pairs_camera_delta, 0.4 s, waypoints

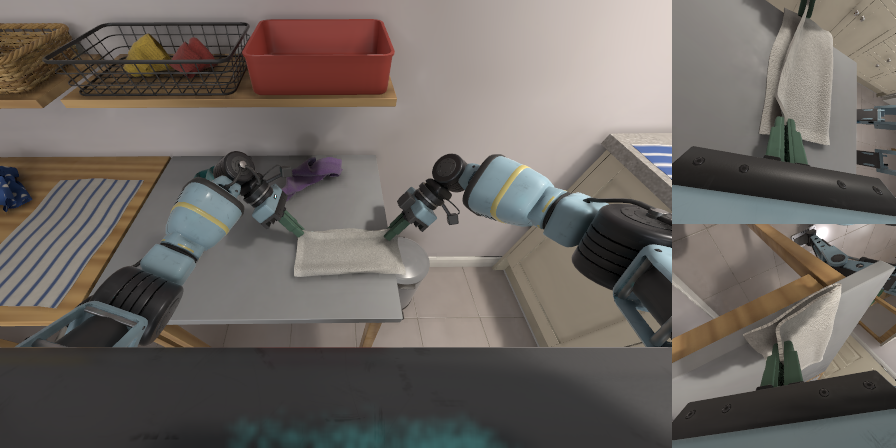R 138 26 674, -60 67 44, 2 56 -83, 3. L -96 17 668, 62 65 45, 1 56 -83, 3. Base. Head 0 52. Camera 580, 0 -62 -79

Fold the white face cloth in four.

R: position x=+0 y=+0 z=+3 rotation rx=-0.1 ry=+0.0 rz=+0.0 grip=-2 | L: position x=+0 y=-1 z=+3 rotation rx=-0.3 ry=+0.0 rz=+0.0 grip=+1 | base forward=+0 left=+0 turn_left=+0.0 | head pan=+0.0 tilt=-0.1
